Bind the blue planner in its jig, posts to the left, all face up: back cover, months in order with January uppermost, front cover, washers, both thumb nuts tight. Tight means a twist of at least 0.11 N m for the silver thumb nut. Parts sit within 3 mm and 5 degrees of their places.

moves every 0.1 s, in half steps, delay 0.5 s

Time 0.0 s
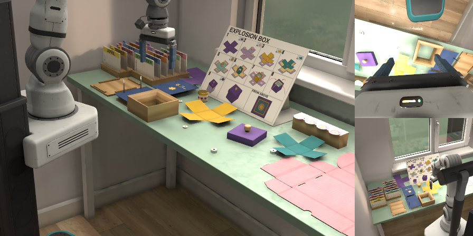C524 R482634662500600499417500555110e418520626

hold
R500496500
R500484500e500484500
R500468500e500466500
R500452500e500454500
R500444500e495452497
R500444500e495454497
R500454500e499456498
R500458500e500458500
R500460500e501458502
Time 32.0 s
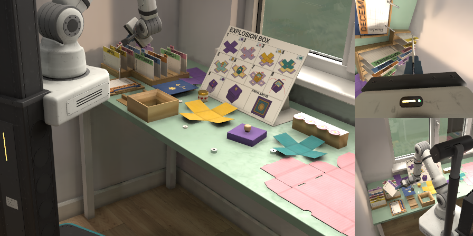C524 R449637753461541583441420512003e457525688

R459558469503524526500
R465562474505520522500
R477556485503512513500
R489542493502506506500
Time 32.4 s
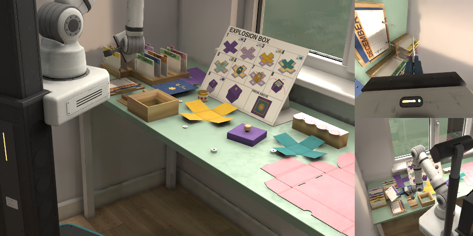C524 R439647746471531591462409519003e459539700

R497522497
hold
hold
hold
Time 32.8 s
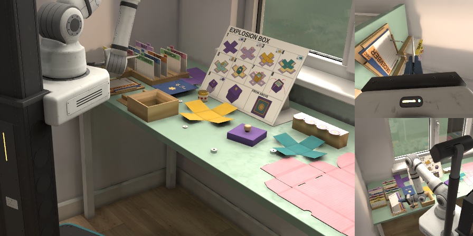C524 R431659741481524595482404521003e458559712

hold
R498506501497500500500
R498512504
R498514504
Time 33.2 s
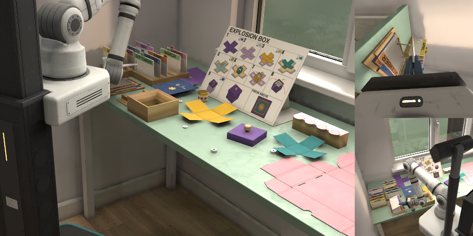C524 R431663741482524595483404521003e458563714

R498516501500502500500
R500520500
R500526500
R503532500
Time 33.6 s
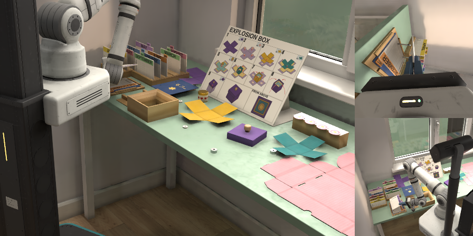C524 R431664741482525595483404522003e458564714

R503536500
R502534499
R500528500
R500516500
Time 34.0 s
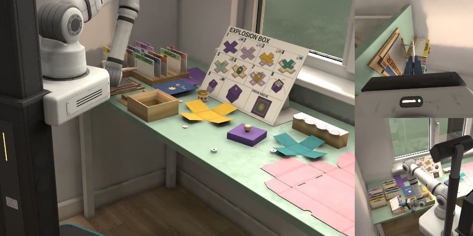C524 R431669741483525595483404522003e457569716

hold
hold
hold
R500500500500500500517
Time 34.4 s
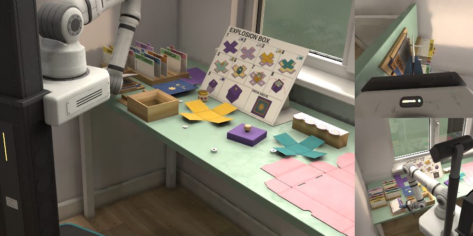C524 R431676741483525595483404522003e459576717

hold
hold
hold
hold
hold
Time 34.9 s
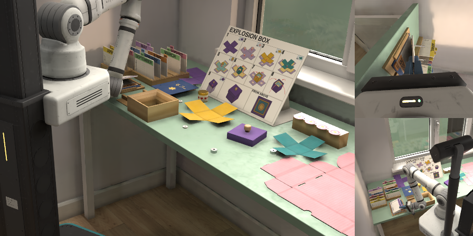C524 R431676741483525595483404522003e459577717

hold
hold
R491498495500494500500
R475498489500486500500
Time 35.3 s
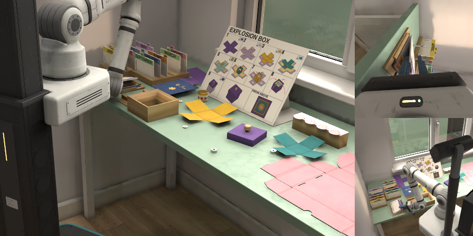C524 R431676741483525595483404522020e459577717

R458498480500478500500
R443496475500470500500
R439480473500468500500
R444460476500470497500
R466438494500474490500
R492428515500476482500
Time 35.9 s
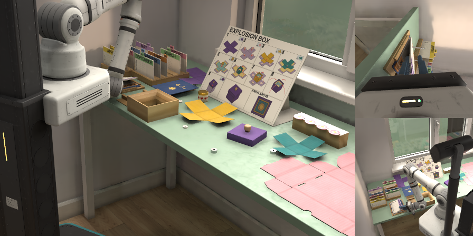C524 R428676740477525594482404521020e459577716

R509436529500476474500
R515454534499474470500
R518464537500474469500
R518468537500474469500
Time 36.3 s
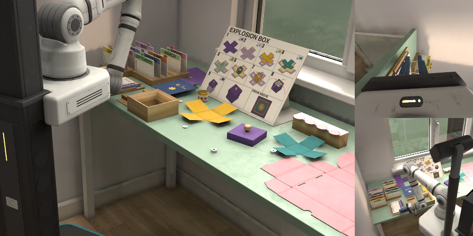C524 R416671735458526587476404517020e458568715

R517468536500474469500
R516468538499474467500
R519470539499474467500
R519472539499476470500
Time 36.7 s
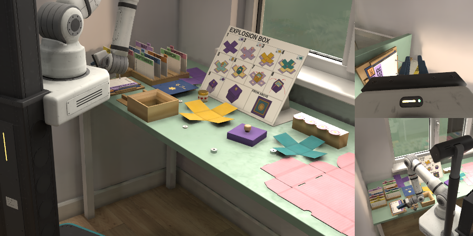C524 R418659741449535579456411511020e455546707

R519474539499476470500
R519476542500474469500
R521478545500474469500
R523480546500474469500
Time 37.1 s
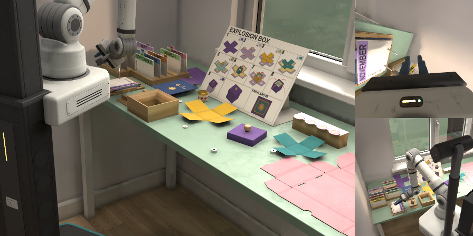C524 R421653748445547569436423501020e449532701

R523484546499476467500
R523486546499476467500
R524488550500474469500
R526492554500474469500
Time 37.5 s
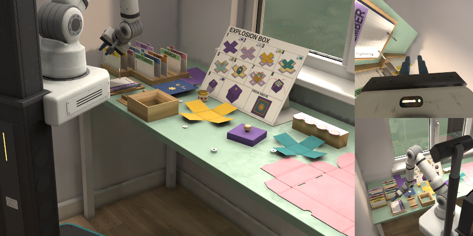C524 R425648757445559559421439488020e444525697

R528496555500476469500
R526496556500476469500
R526496556500474469500
R529500557499474467500
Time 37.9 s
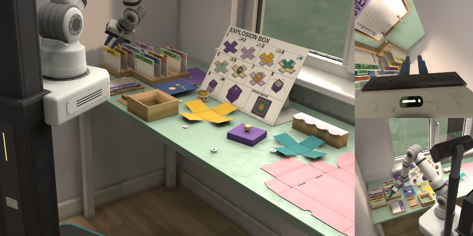C524 R430645766451572549413459473020e440523696

R528506555500476469500
R526516554501478470500
R519542539501484479500
R511564522501490486500
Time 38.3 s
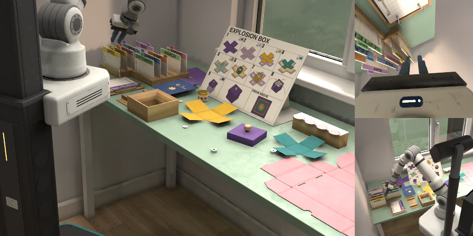C524 R435644778460582540413478457020e437525700

R505576509499496493500
R501572502500498497500
R500560500
R500544497
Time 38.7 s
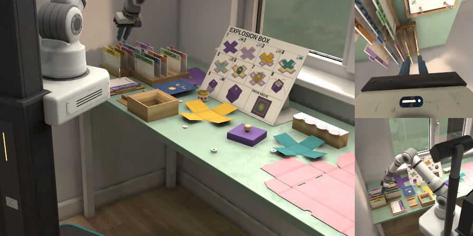C524 R441646789472589535419497442020e436532706

R502524499
hold
hold
hold
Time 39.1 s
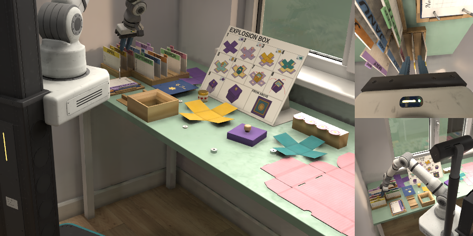C524 R442661791474591533421500439020e437541712

hold
R500498500500500500480
hold
hold
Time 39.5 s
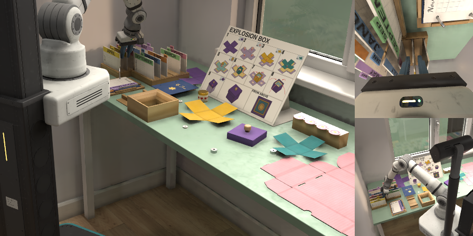C524 R442666791474591534420500439020e438543714

R499500498
hold
hold
hold
hold
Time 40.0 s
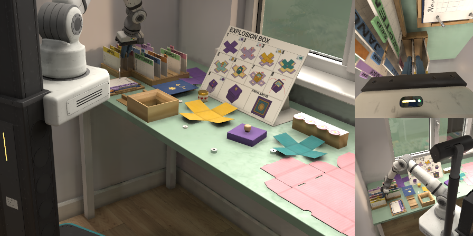C524 R442665791474591534420500439003e438543713

R500484500
R500464500
R498434501
R500412500
R500394500
R499390498500502503500
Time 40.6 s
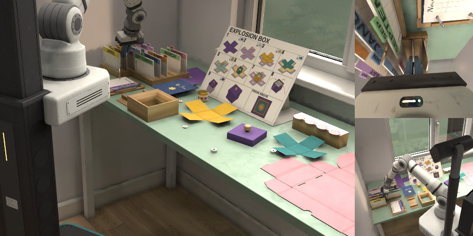C524 R442665791474591534420500439003e437542713

R496396493501506507500
R494412484502514514500
R491442474504520523500
R490470466505524527500
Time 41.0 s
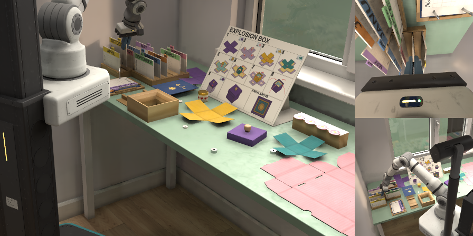C524 R442651791475591534420500440003e435532707

R489490465506526529500
R490494466506528529500
R490498466504528530500
R492496465503526529500
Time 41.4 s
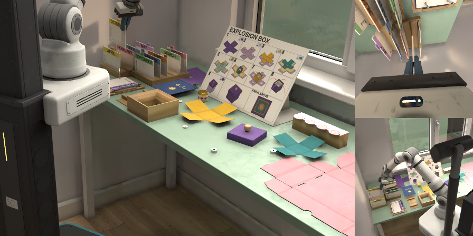C524 R441631789471589536416495445003e434522698

R491498464503526529500
R489498465504528530500
R490500466506528529500
R492502465506526529500
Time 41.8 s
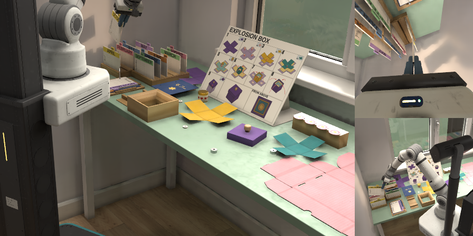C524 R439629782461580546410479462003e436518693

R492506465503526529500
R493508464503526529500
R492510465506526529500
R493514464506528529500
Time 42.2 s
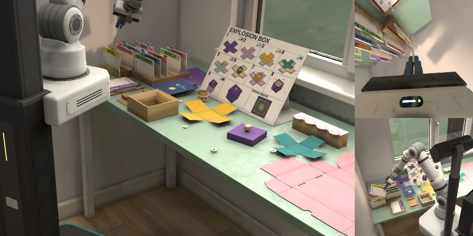C524 R437628774456569557411460479003e438515689

R492518462504528530500
R491522464503526529500
R492526462505526527500
R492532462506526529500
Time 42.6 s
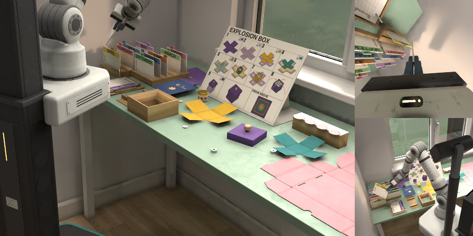C524 R435629767454558567418443494003e441515687

R494538461504526530500
R494544461503526529500
R494548461505528527500
R492552460506528529500
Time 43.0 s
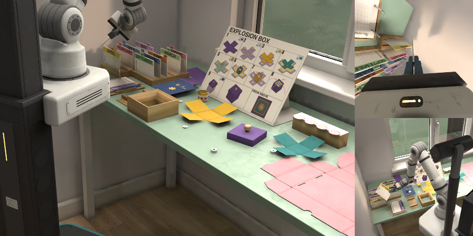C524 R434633760458547578432427507003e445519690

R492554460504528530500
R494554461503526529500
R493558464503524526500
R494562468505520522500
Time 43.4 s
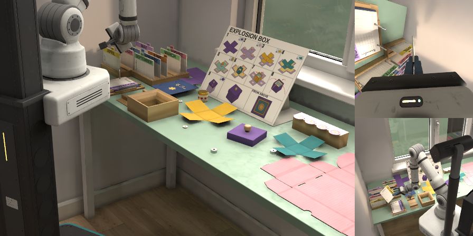C524 R432641752465536586451415516003e451530698

R496556480503514513500
R498542491502506506500
R497522497
R499508498500500500500
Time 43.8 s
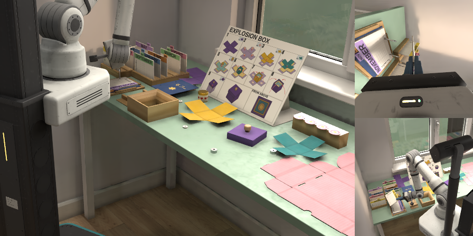C524 R431652744476528593473406521003e456549708

hold
hold
R499506498
R500514497497502500500
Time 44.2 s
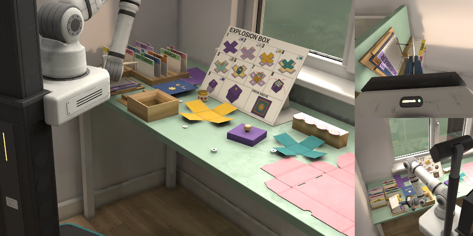C524 R431663741481524595483404521003e459563713

R499520498
R499522498
R500532500
R503540500
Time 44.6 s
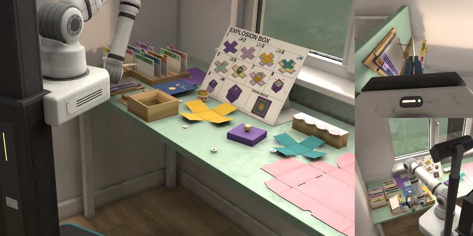C524 R431663740481524595483404521003e458564714

R503542500
R500536500
R500520500
R500508500
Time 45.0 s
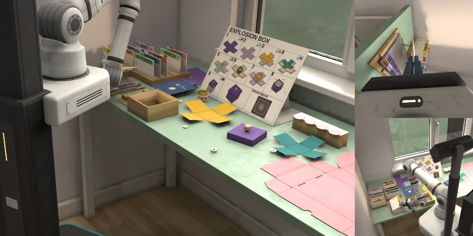C524 R430668740482525595483404522003e458569715

hold
hold
R500498500500500500517
hold
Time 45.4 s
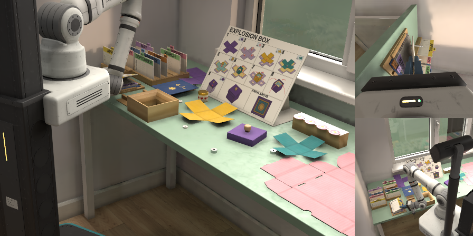C524 R431676740482525595483404522003e459577716

hold
hold
hold
hold
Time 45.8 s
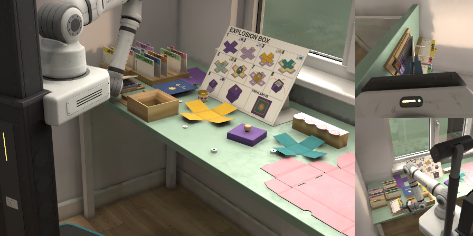C524 R431676740482525595483404522003e459577716

R489500493500494500500
R475500489500486500500
R458500480500478500500
R444496476500470500500
R439480473500468500500
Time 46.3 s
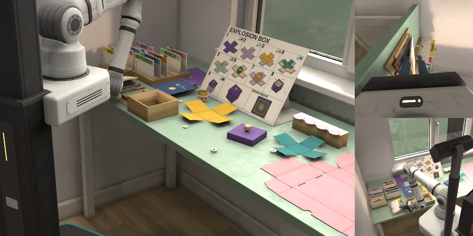C524 R431676740482525595483404522020e459576716

R446460475502470499500
R474438488500474490500
R505428503499476480500
R527436514500476474500
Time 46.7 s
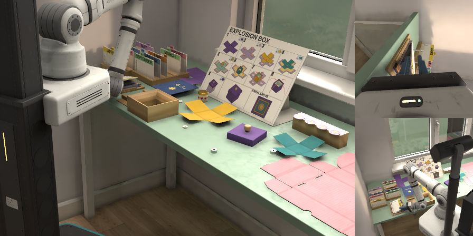C524 R425676738472525593481404520020e461577716

R534454516500474472500
R537466519500474469500
R538468521500474469500
R538468521500474469500
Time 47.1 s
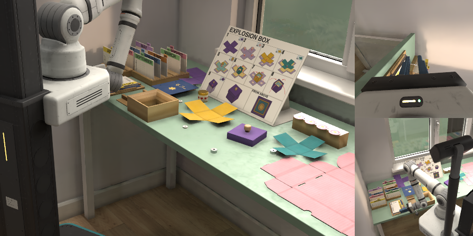C524 R416667734455527585472405516020e461561711

R539468519499474467500
R539470519499476467500
R541472521500476469500
R541474521499474470500
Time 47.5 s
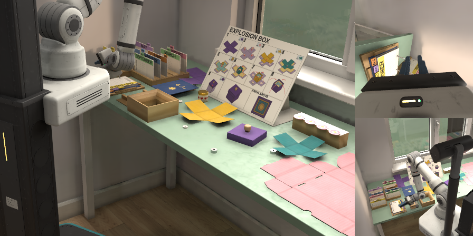C524 R423658737447538576451413509020e461542701

R543476521500474469500
R545478523500476469500
R546482524500476469500
R547484526499474467500
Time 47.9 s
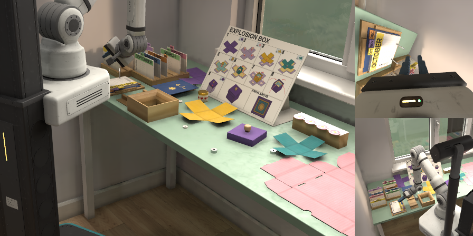C524 R431651741445550566431427498020e457529693

R550486526499474467500
R551488527500474469500
R554492528500476469500
R554496528500476469500
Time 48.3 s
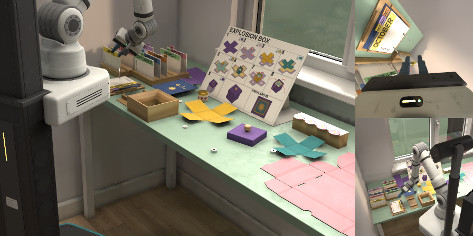C524 R440647746446563556419444484020e453522688

R556496529499476467500
R557498531499474467500
R558500532500474469500
R557506531500476469500
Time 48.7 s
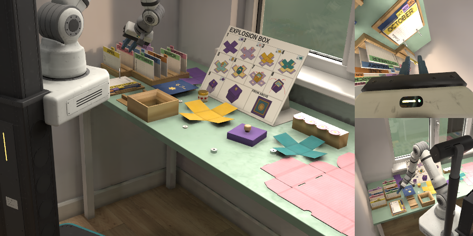C524 R451644751452574547413463468020e451520687

R554516528499478470500
R541540521499484477500
R524564514500490487500
R511576504501496494500
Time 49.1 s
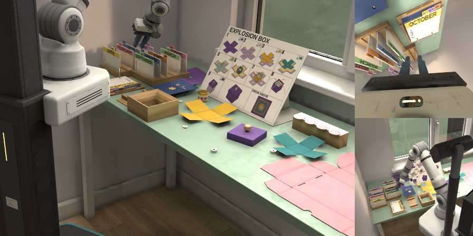C524 R462644757463584538414483452020e451522689

R503574500
R500560497
R499546498
R499524498
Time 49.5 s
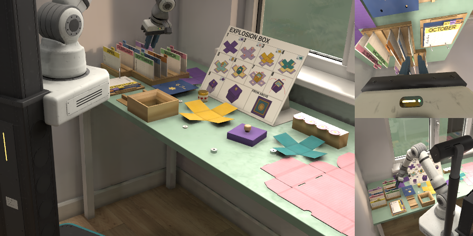C524 R472649762473590534420498441020e454528694

hold
hold
hold
R500500500
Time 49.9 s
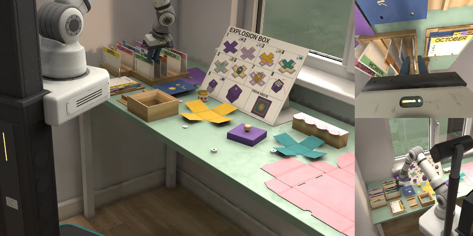C524 R473663763474591533420500440020e457536699

R500500500500500500480
hold
hold
hold
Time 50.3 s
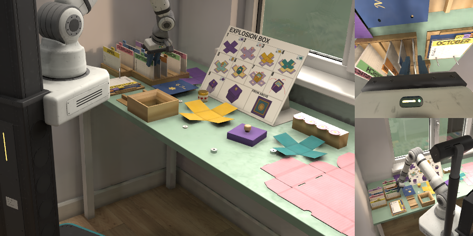C524 R473665763474591534420500440020e458537699

hold
hold
hold
hold
R500484500
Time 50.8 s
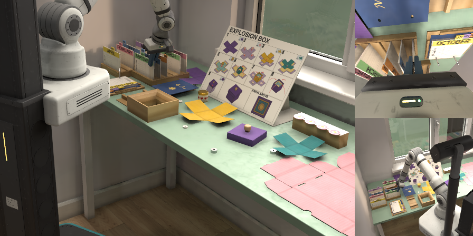C524 R473665763474591534420500440003e458537699

R500464500
R500434500
R500412500
R501394502
R498388501
R492396496501506507500
R481412493503514516500
